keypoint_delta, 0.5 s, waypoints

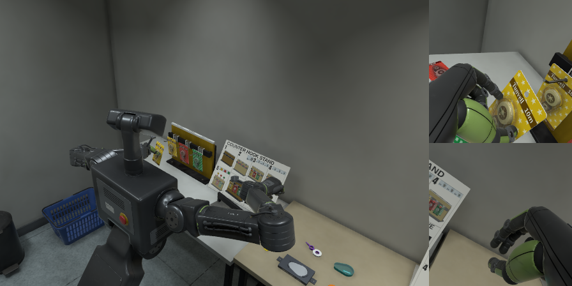R 287 771 997, 36 87 34, 63 -50 60, 11, tips 15 34 124, 24 60 126, 6 60 125, -10 40 66, -21 39 60. L -300 902 1532, 54 63 56, 67 8 -73, 27, tips 15 -18 124, 15 -75 125, 6 -45 63, -10 -42 56, -22 -41 51. Base. Camera 1829, 2 47 88, 100 -5 0

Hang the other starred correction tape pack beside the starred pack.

R500500500498503498504498503t500501500i500500500m500500500r500500500l500500499 L503496513496483521514490495t500486498i501513498m500500500r500500500l500500500 B500500500
